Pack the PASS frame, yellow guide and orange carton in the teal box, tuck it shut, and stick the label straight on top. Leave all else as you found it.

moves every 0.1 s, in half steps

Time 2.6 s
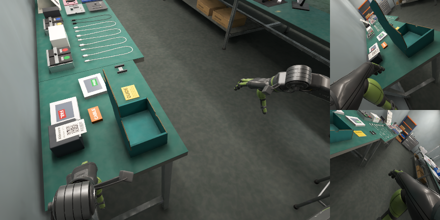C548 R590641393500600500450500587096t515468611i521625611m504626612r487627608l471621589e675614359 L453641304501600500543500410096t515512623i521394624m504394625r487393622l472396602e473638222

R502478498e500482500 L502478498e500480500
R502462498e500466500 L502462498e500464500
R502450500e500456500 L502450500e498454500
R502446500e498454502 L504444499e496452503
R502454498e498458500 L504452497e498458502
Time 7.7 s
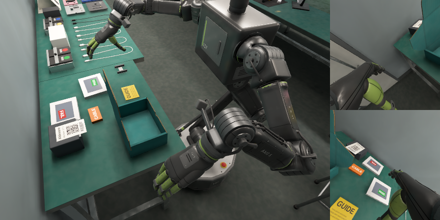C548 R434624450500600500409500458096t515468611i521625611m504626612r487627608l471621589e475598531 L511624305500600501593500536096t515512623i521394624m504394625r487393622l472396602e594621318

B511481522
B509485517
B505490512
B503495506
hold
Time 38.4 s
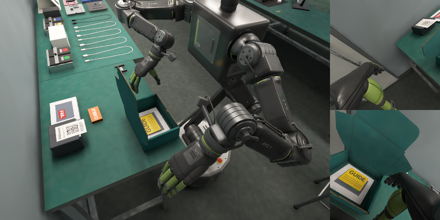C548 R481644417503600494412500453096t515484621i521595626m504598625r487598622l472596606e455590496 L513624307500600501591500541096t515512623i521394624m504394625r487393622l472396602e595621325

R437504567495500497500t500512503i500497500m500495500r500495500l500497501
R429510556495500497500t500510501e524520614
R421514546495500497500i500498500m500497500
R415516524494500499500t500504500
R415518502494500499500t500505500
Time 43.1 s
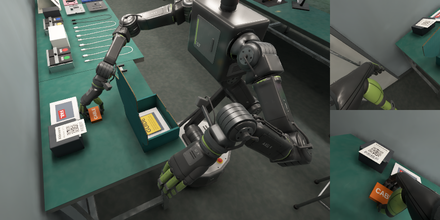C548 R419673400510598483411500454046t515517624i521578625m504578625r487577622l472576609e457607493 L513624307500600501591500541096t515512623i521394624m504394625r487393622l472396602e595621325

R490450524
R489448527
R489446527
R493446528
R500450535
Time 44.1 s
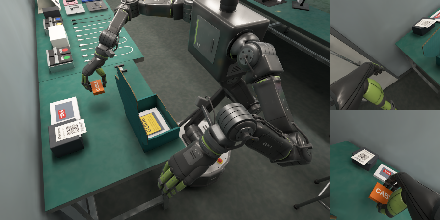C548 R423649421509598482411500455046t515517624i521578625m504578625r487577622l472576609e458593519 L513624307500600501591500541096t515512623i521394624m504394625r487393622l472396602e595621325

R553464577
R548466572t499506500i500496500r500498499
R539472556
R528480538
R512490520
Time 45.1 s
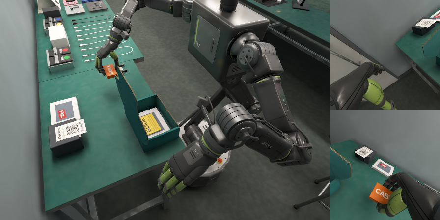C548 R436640441509598482411500455046t515516625i521577625m504578625r487576621l472575609e467590537 L513624307500600501591500541096t515512623i521394624m504394625r487393622l472396602e595621325

B481509504
B467515506
B456519508
B450522509
B447524510
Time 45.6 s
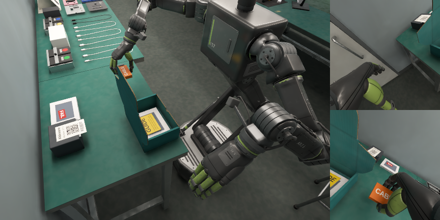C548 R457639438510598482412500453046t515516625i521577625m504578625r487576621l472575609e485589536 L537624306500600501590500543096t515512623i521394624m504394625r487393622l472396602e619621326

R496502501500502500500 B449523509
B454520508
B464516507
B476511505
B489505502
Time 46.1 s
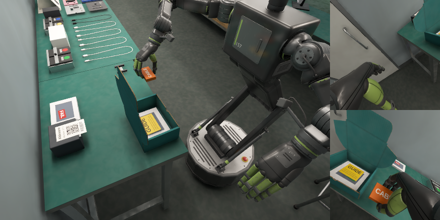C548 R482639436510598483413500451046t515516625i521577625m504578625r487576621l472575609e507590533 L565624306499600501589500546096t515512623i521394624m504394625r487393622l472396602e647621328

Rt499507499r501499500
hold
hold
hold
hold
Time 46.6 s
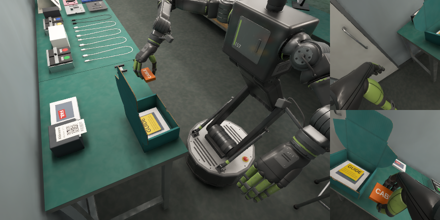C548 R482640435510598483413501451046t515516625i521577625m504578625r488577622l472575609e508590533 L565624305500600501589500546096t515512623i521394624m504394625r487393622l472396602e647621328

hold
hold
hold
hold
R505500483
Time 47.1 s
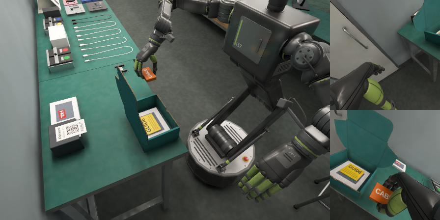C548 R482640435510598483413500451046t515516625i521577625m504578625r488577622l472575609e508590533 L566624305500600501589500546096t515512623i521394624m504394625r487393622l472396602e647621328

R509500460
R510502435500502500500
R511506419500504500500
R511508410
R513506406498502502500
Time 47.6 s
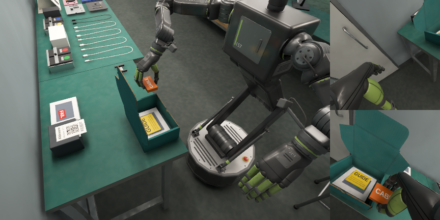C548 R485641417510598483412501452046t515516625i521577625m504578625r488577622l472575609e501591515 L566624305500600501589500546096t515512623i521394624m504394625r487393622l472396602e647621328

R515506406498502502500
R515506410500502500500
R514506412
R511506420498502500500
R509504439
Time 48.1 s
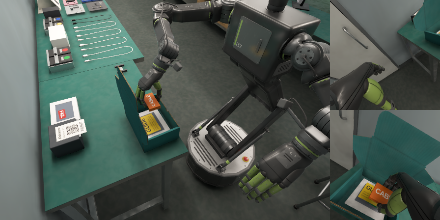C548 R488644391510598482411500454046t515516625i521577625m504578625r488577622l472575609e498594489 L566624305500600501589500546096t515512623i521394624m504394625r487393622l472396602e647621328

R507500460
R503498483
R502498498
hold
hold
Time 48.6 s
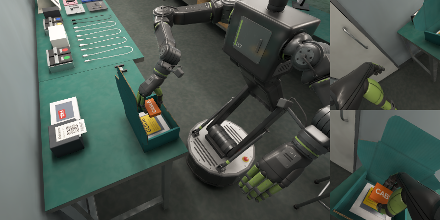C548 R489644386509598482411500454046t515516625i521577625m504578625r488577622l472575609e499594483 L566624306500600501589500546096t515512623i521394624m504394625r487393622l472396602e647621328

hold
R491518498
R482538491t500507499r499499500
R482550493
R489550496
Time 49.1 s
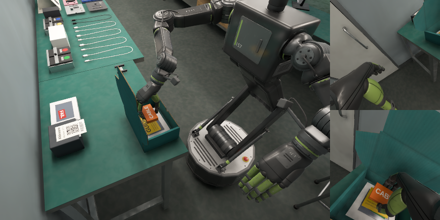C548 R486653384509598482411500454046t515516624i521577625m504578625r487577622l472575609e500598482 L566624305500600501589500546096t515512623i521394624m504394625r487393622l472396602e647621328

R498550500
R500548502
R501544504
R500538502
R500522502
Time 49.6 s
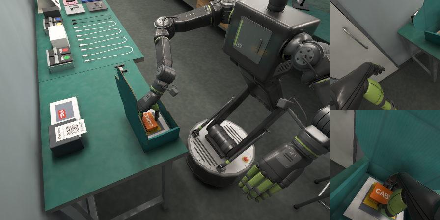C548 R486666384509598482411500454046t515516624i521577625m504578625r487577622l472575609e501605481 L566624305500600501589500546096t515512623i521394624m504394625r487393622l472396602e647621328

hold
hold
hold
R501500504
R501504504
R500508502
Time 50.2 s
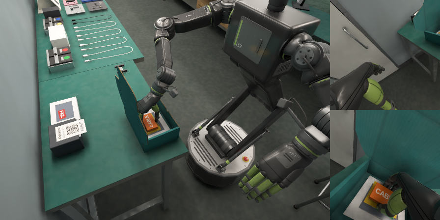C548 R486667384509598482411500454046t515516624i521577625m504578625r487577622l472575609e501606481 L566624305500600501589500546096t515512623i521394624m504394625r487393622l472396602e647621328

R500508502
R500506502
R500498502
hold
R500498502
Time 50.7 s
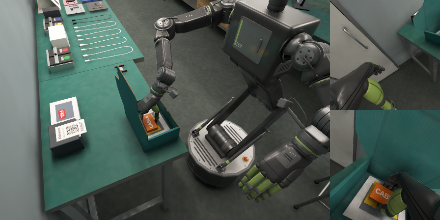C548 R486667383509598482411500454046t515516624i521577625m504577625r487577622l472575609e501606480 L566624305500600501589500546096t515512623i521394624m504394625r487393622l472396602e647621328

hold
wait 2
R503498504500498500500t500505500i500498500
Rt500501500i500499500r500499500
R500496502t500498500i500501500m500501500r500502500l500502500
R500494502t500496500i500504500m500504500r500504500l500504500
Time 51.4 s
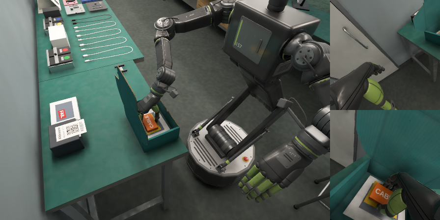C548 R486667384509598482412500453049t515514625i521578625m504578625r487578622l472576609e501606480 L566624305500600501589500546096t515512623i521394624m504394625r487393622l472396602e647621328

R500488502t500493500i500507500m500507500r500508500l500509500
R500480502r500507500l500510500
R503470504t500497500
R505460505
R505446505
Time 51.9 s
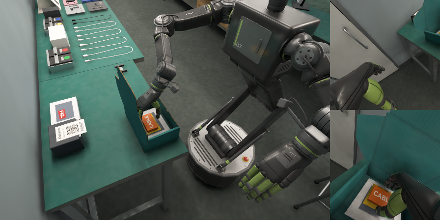C548 R486659384509598482412500453061t515509625i521585626m504585625r487585622l472587609e500603481 L566624305500600501589500546096t515512623i521394624m504394625r487393622l472396602e647621328

R505436505
R507444505
R505462503
R503480504
hold
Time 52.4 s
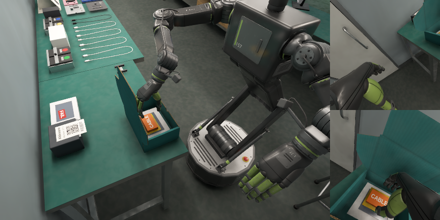C548 R487649384509598482412500453061t515509625i521585626m504585625r487585622l472587609e499596482 L566624305500600501589500546096t515512623i521394624m504394625r487393622l472396602e647621328

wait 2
Lt500501500i500498500
R500498502 Lt500507497i500492496m500495498r500498499
Lt498514492i500486492m500487492r500491495l500495497
Lt500519488i500481487m500484489r500488492l499491494
Lt500517488i500481486m500485489r500480486l498484486
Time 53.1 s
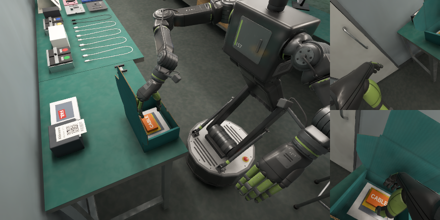C548 R487649384509598482412500453061t515509625i521585626m504585625r487585622l472587609e499596482 L566624305500600501589500546096t515529614i521379616m504380616r487383615l471390598e647621328

Lt501511490i500489490r500486489l498484485
Li500494494m500492494r500491492
Li500498497r500496496
Lm500497497l499497497
R500494508498502498500t500488500i500512500m500512500r500512500l500510497 L494496511496500503500
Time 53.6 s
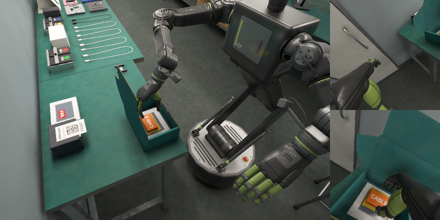C548 R487649384509598482412500453061t515509625i521585626m504585625r487585622l472587609e499596482 L566624305500600501589500546096t515536606i521371607m504370609r487370605l470376585e647621328

R497488517491506496500t500478498i500523498m500524499r500524499l500518492 L479494526491500504500
R495482529482512491500t500472493i500528492m500533491r501531491l500525485 L462490544483500507500
R493478540477518488500t501472488i500531482m500533483r501533483l498526480 L444488559478502512500
R492478544475520486500t501476483i500522484r500522485 L436488571476502515500
R492478542473520487500t497485488i500514489 L433488574475502517500
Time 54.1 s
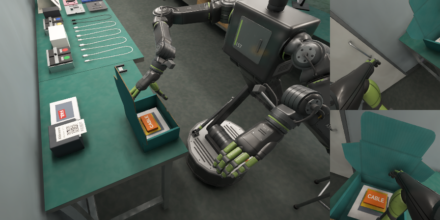C548 R485644392515591462406501467096t516467611i521627609m504628610r488629606l471622588e499598495 L552622319490598482588517544096t515536606i521370607m504370608r487369604l469376585e641622327

R492478542471520487500t499494494m500506495l499505495 L432488572477504519500
R494478542473520485500t500498498m500502498l499503496 L432488572479504518500
R493478540473520485500l499502497 L432488570479504518500
R491478538473520487500m500499501 L432488572481504520500
R491480538473520487500t500500499 L434490572484506521500
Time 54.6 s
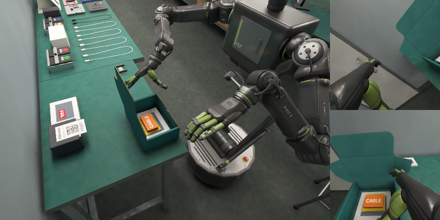C548 R483638401516578440402507483096t515464607i521630607m504631608r487631605l470623586e501603511 L534619336474590466585538536096t515536606i521370607m504370608r487369604l469376585e622630330

R491480538473520487500 L434490570484506523500
R489480537473520487500 L433488568486506523500
R488480535473520487500 L433490568490504522500
R488482535471520487500 L433490568492504524500
R486482533473520487500 L433490568492504524500
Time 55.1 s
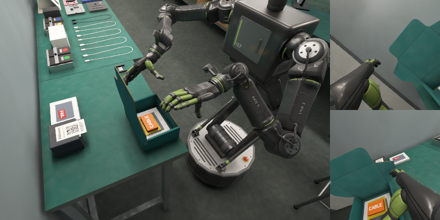C548 R479632411510555417402519501096t515464606i521630607m504630608r487631605l470623586e506607525 L512616356452576457575561526096t515536606i521370607m504370608r487369604l469376585e603638341

R486482531473520487500 L433488568494504523500
R483480528473520487500 L435490565497504525500
R481482528473520487500 L433490566499504525500
R481482526473520487500 L433490566501504524500e455512551
R478482525473520487500 L437490563504502524500e457506551
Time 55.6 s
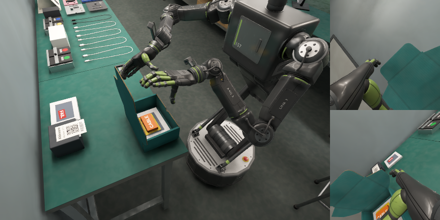C548 R472627418498532405407534513096t515464606i521630607m504630608r487631605l470623586e512610534 L492613375435563458560577522096t515536606i521370607m504370608r487369604l469376585e589643355

R475482521473520487500 L438492561506502523500e459506553
R479484518475518488500 L447492551506502521500e464504548
R484488513482514491500 L462492538505502515500
R493490505489508496500 L480494522502500510500
R498492500 L495498507501500504500
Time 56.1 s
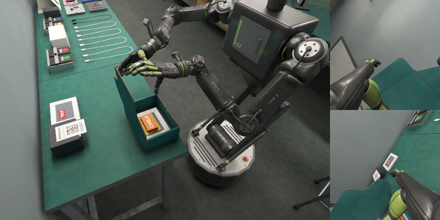C548 R467623422488516402412544518096t515464606i521630607m504630608r487631605l470623586e514613536 L480611386426554460548584525096t515536606i521370607m504370608r487369604l469376585e580644367

hold
L504498497
hold
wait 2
R504498499
R506498497 L506496497
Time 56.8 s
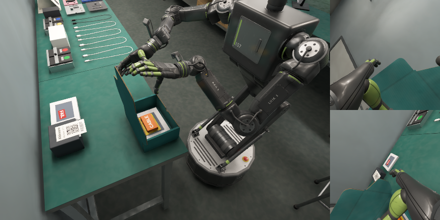C548 R467623422488516402412544518096t515464606i521630607m504630608r487631605l470623586e514613536 L481611386426555461548584525096t515536606i521370607m504370608r487369604l469376585e580644367

R505498495 L506494497
hold
hold
hold
L479504488
L456512474
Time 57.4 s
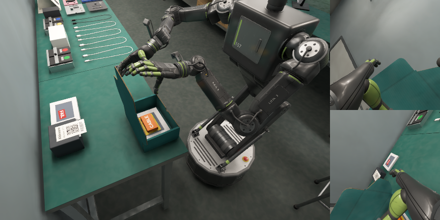C548 R467623421488516402412544518096t515464606i521630607m504630608r487631605l470623586e514613536 L479611385426555461548584525096t515536606i521370607m504370608r487369604l469376585e580643367

L445522468
L452526471e489488498
L484530489e504500497
L518532507e518516501
L538528517e527526503
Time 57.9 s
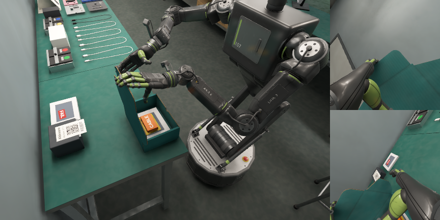C548 R467623421488516402412544518096t515464606i521630607m504630608r487631605l470623586e514613536 L470618380426555461548584525096t515536606i521369606m504370608r487369604l469376585e580643367

L545528520i500503503e529526503
L542538518i500506505l500499498e531528504
L538550517i500508507e534528506
L533560514i500511509r500503503e534528506
L527570511i500513511r501505504l500500501e536526505
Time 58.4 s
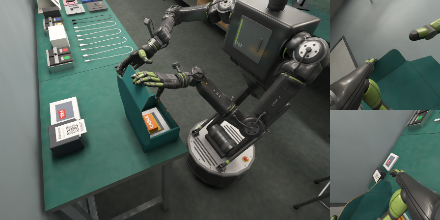C548 R468623422488516402412544518096t515464606i521630607m504630608r487631605l470623586e514613536 L482624386425552461546585525096t515536606i521364602m504369608r487367602l469375583e588650367

L524562510i500513510
L527550511i500510507r500501500
L522550510i501508505r500499499
L513554504i501507504
L497554494
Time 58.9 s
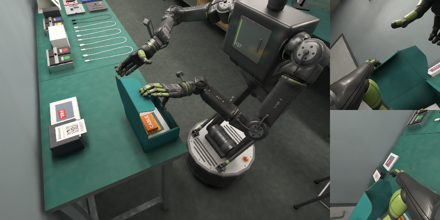C548 R467623421488516402412544518096t515464606i521630607m504630608r487631605l470623586e514613536 L487639389425554461547584525096t515536606i521372608m504369608r488370604l469375583e596655369

L486546490
L497510496i500505503e495496497
L518472507
L536450516i500503501
L546450520502500500500i500501500
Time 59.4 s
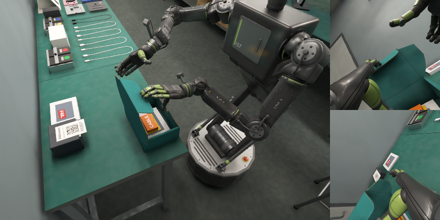C548 R467623421488516402412544518096t515464606i521630607m504630608r487631605l470623586e514613536 L489638390426554461548584525096t515536606i521375610m504369608r488369604l469375583e596655369

L545462514511500502500
L537478503523498504500i500499499
L527492491531498504500i500498499e515508503
L519498484534498506500i500497499
L514500479536498505500i500497498
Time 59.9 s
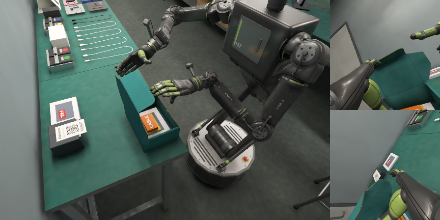C548 R467623421488516402412544518096t515464606i521630607m504630608r487631605l470623586e514613536 L497634391424559471546579541096t515536606i521373609m504369608r488369604l469375583e601658371

L514500479536500505500
L514500477536500507500i500499499
L516500475536498507500
L515498473536498505500e517504495
L513496473536498505500
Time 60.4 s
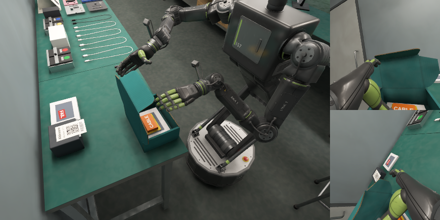C548 R467623421488516402412544518096t515464606i521630607m504630608r487631605l470623586e514613536 L501634385421561491541563566096t515536606i522371607m504369608r488369604l469375583e607660371

L510494470536500505500
L510494468536500505500
L511492463536498505500
L511490461536498505500
L509488460536498505500e509496484
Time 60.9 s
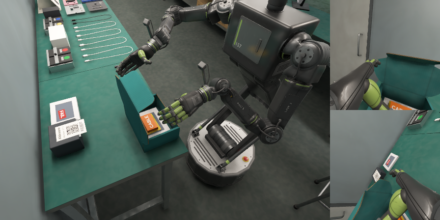C548 R467623421488516402412544518096t515464606i521630607m504630608r487631605l470623586e514613536 L503632376418556513538536585096t515536606i522371607m504369608r488369604l469375583e611660369

L506486458536498505500
L506484454536498505500
L506484454538498505500
L504484456537498503500
L504484458535498503500
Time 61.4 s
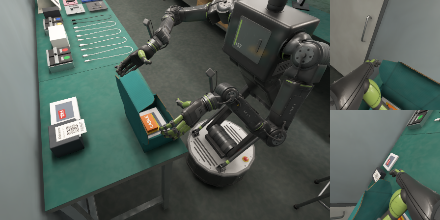C548 R467623421488516402412544518096t515464606i521630607m504630608r487631605l470623586e514613536 L504629366416545528536508593096t515536606i522371607m504369608r488369604l469375583e612659366

L504484458536498505500e501492484
L503486461536498505500
L503486463535498503500
L504488467535498503500
L507490470536498505500
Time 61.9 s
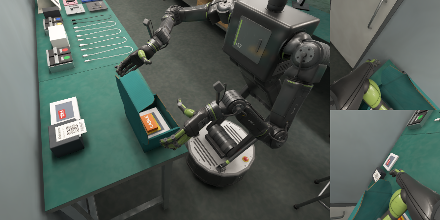C548 R467623421488516402412544518096t515464606i521630607m504630608r487631605l470623586e514613536 L504624355414528541535475590096t515536606i522371607m504369608r488369604l469375583e611657363

L505490473535498503500
L504492477527498503500
L503494483519498503500
L504496491511500502500
L504496497
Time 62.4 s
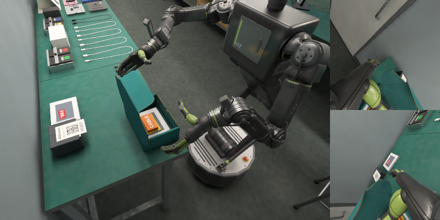C548 R467623421488516402412544518096t515464606i521630607m504630608r487631605l470623586e514613536 L505622350413516546535456582096t515536606i522371607m504370608r488369604l469375583e610657363

hold
hold
hold
R487504484 L478502500500502498500
R469510467502500498500 L451508499500504498500
R461514455 L437512500500504498500
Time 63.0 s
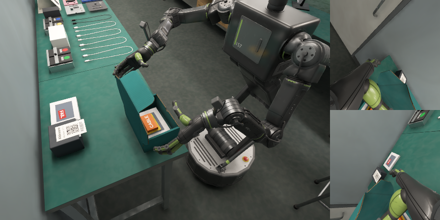C548 R463625416489517402412544518096t515464606i521630607m504630608r487631605l470623586e512614532 L497624350414517548536455582096t515536606i522371607m504369608r488369604l469375583e606656363

R462512452502500500500e476508448 L435512500500504498500
R485506454e481506453 L445506512500504500500
R508500458 L462502526500502500500e471490508
R526498465 L479498539e484494501
R537498471 L490498545e495498497
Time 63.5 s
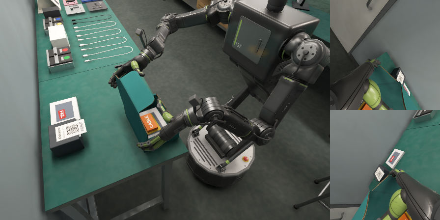C548 R461627406489517402412544518096t515464606i521630607m504630608r487631605l470623586e508617520 L485626355415518550538455581096t515536606i522371607m504369608r488369604l469375583e597653364

R543496480 L504496544e503502504
R547494489498496498500 L516496544502502502500e509510513
R553494492496492499500r500495504 L523494546505506503500r500505504
R557494491494490499500r500492506 L528494550505510503500r500506505
R555492491491488498500i500498501r501491507 L529492547505512505500i499501501r500507506
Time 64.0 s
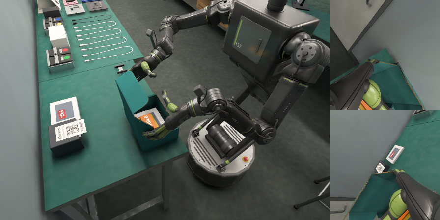C548 R474626403492516402412545515096t515464606i521630607m504631608r487634602l470623586e509620520 L491625367416516552541455579096t515536606i522370607m504369608r487365601l469375583e600655366

R548494497491486498500r501492506 L530496541505512505500r500507506
R544494496491486498500r501493505 L526496538507514505500r500508506
R539494493491484498500r501493505 L521496537507516505500r500507506
R530496488492484500500m499499500 L514496530507518507500r500506505
R520496488492484500500r501496503 L507496525507516507500
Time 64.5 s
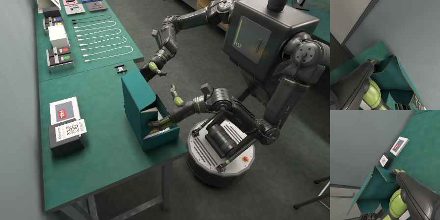C548 R484626402505509401412547500096t515464606i521630607m504631607r488628606l470623586e511621523 L496624376423509563552453571096t515536606i521370607m504368607r487371607l469375583e605658367

R509496496493488497500 L503496516507514505500r501504502
R498494509497494496500r500499500 L503496504506510501500m500502502r501502501
R483488526503500493500m500498502r500500499 L509490474505502495500m500503502r500499499
R469482539508504488500r500501499 L515484450504496487500m500504502r500496497
R464476533513506483500r500501499 L508476448504494481500m500502501r500496497
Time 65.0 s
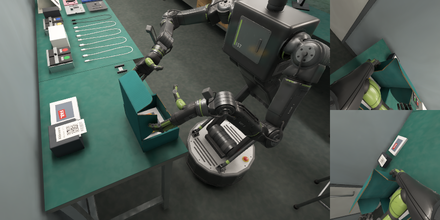C548 R479623407507511401416553500096t515464606i521630607m504630609r488628606l470623586e511616528 L498622371425511566551447567096t515536606i521370607m504371609r488371606l469375583e605656363

R463474519515506481500m500500499r500501499e482446501 L496472456506494478500m500500499r500497498
R467474506512504479500r500502499e480452490 L487472464508496478500m500499499
R471476499512502479500 L484474470510498478500
R477478494512500479500 L482478481510498476500m500499500
R482480489512500479500 L480478490510500476500
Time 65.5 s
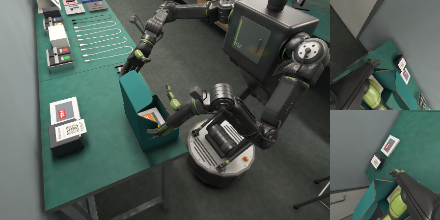C548 R471618408507521402426567509096t515464606i521630607m504630608r488630605l470623586e506604525 L494617363427521565537433564096t515536606i521370607m504370608r488369604l469375583e593645354

R483482487512500477500 L477480494510500478500
R481480485512500477500 L476482492510500478500
R481480485512500479500 L478482492510500478500
R481482485512500479500 L478480492510500478500
R483482485512500479500 L478482494510500478500
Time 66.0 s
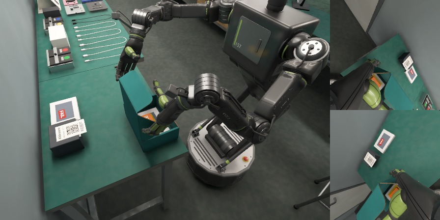C548 R466614404513530406442580517096t515464606i521630607m504630608r488630605l470623586e501598514 L487612361432530567521420556096t515536606i521370607m504369608r488369604l469375583e580632352

R483482485510500480500 L478482494510500478500
R483484487509500482500 L480484494508500480500e470444490
R488486490510500486500 L485486495505502485500e479452488
L495490495502500491500e489472494
R502496500502500498500
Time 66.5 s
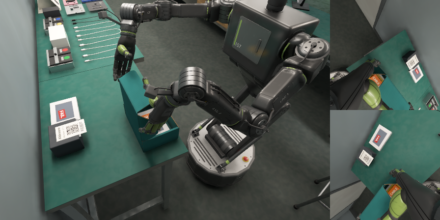C548 R462611401518536408454585524096t515464606i521630607m504630608r488630605l470623586e499593505 L482610359438536570508414551096t515536606i521370607m504369608r488369604l469375583e573620350

hold
L502498502
hold
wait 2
R507498484 L495498515e498494498
R513496471 L487498529e495488497
